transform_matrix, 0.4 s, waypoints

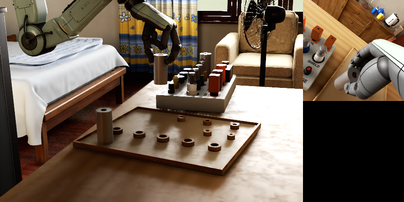R 542 -5 184, -1 -1 -100, 100 -5 0, 32, tips 19 29 149, 31 81 150, 8 81 150, -13 50 68. Camera 911 -1252 433, -29 91 -28, 95 30 -2
matrix: 0.050 0.999 -0.005 0.542 0.999 -0.050 -0.009 -0.005 -0.010 -0.005 -1.000 0.184; gripper: 0.032; thumb: 0.019 0.029 0.149; index: 0.031 0.081 0.150; middle: 0.008 0.081 0.150; ring: -0.013 0.050 0.068

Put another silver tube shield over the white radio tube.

matrix: -0.116 0.993 0.001 0.586 0.993 0.116 0.001 0.063 0.000 0.001 -1.000 0.219; gripper: 0.017; thumb: 0.021 0.048 0.145; index: 0.030 0.071 0.148; middle: 0.007 0.071 0.147; ring: -0.013 0.051 0.067
